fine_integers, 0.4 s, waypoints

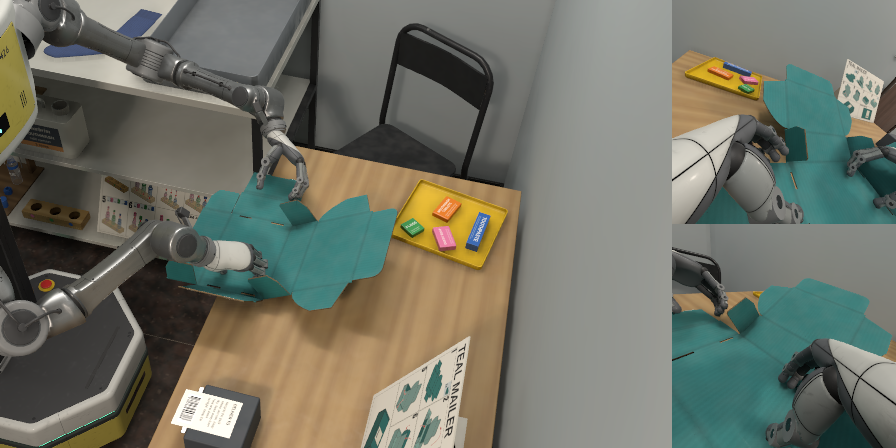R 619 -9 782, -4 34 -94, 95 29 6, 56, tips 13 15 134, 25 86 136, 6 87 135, -11 86 131. L 641 221 823, -13 -84 -53, -99 8 12, 66, tips 12 -10 134, 25 -92 135, 7 -92 135, -12 -93 131. Base. Camera 1024 -1111 2137, -12 69 -72, 97 22 5
61851,-924,78221,-16999,-23241,-3672,5561,1269,1468,13406,2455,8633,13554,639,8665,13550,-1143,8636,13124,64090,22093,82345,15650,-15836,7287,6599,1191,-994,13410,2530,-9234,13508,671,-9192,13499,-1151,-9294,13133,0,0,0

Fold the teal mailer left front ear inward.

61724,-999,77155,-16975,-23228,-3779,5522,1269,1571,13403,2458,8614,13552,642,8602,13550,-1139,8733,13203,55223,26056,81894,15332,-15035,8388,6609,1144,-921,13410,2530,-9237,13506,670,-9204,13502,-1162,-9236,13151,25,10,-1
